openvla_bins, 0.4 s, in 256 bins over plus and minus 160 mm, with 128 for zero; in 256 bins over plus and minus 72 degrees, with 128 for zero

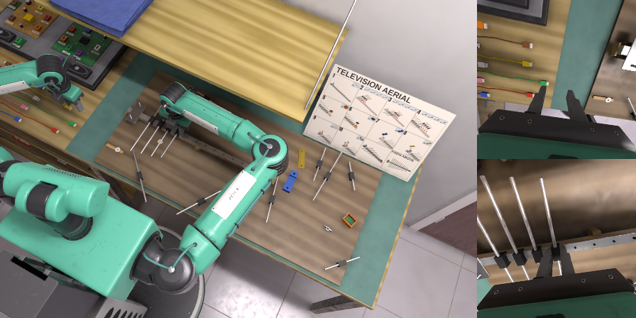R -217 -102 1425, -7 45 89, 89 43 -15, 15. L -576 -189 1386, -3 39 92, 89 42 -15, 40. Base. Camera 1343, 4 -40 -92

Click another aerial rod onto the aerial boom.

128 133 140 131 130 127 0 128 128 128 128 128 128 93 128 128 128
